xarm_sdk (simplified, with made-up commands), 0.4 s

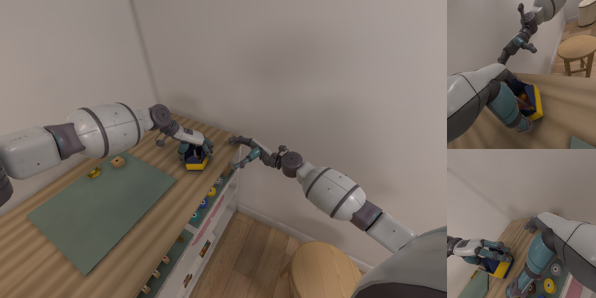R 701 -309 874, 31 93 -19, 94 -32 -6, 119, tips 21 -27 144, 30 142 145, 6 143 146. L 751 -153 863, 1 -1 -100, 12 99 -1, 97, tips 22 -2 153, 34 -121 156, 9 -116 155. Base. Head -24 44. Camera 182 -33 1464, 66 -29 -69, -41 -91 0
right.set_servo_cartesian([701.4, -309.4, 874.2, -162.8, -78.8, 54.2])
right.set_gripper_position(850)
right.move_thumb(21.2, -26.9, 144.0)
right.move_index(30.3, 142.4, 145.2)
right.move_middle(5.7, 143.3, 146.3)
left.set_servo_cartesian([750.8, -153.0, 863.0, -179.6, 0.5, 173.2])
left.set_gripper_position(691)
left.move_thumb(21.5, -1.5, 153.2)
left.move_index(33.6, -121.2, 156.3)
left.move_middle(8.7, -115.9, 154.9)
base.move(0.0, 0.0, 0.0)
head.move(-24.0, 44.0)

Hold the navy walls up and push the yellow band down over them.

right.set_servo_cartesian([701.1, -309.3, 874.4, -162.8, -78.8, 54.2])
right.move_thumb(21.3, -27.1, 143.9)
right.move_index(30.3, 143.1, 145.0)
right.move_middle(5.8, 142.8, 146.4)
left.set_servo_cartesian([750.4, -153.0, 851.8, -179.6, 0.5, 173.2])
left.set_gripper_position(584)
left.move_thumb(22.1, -17.4, 154.1)
left.move_index(33.7, -120.0, 156.6)
left.move_middle(9.0, -106.3, 154.7)
base.move(0.0, -0.1, 0.0)
head.move(-23.9, 44.0)
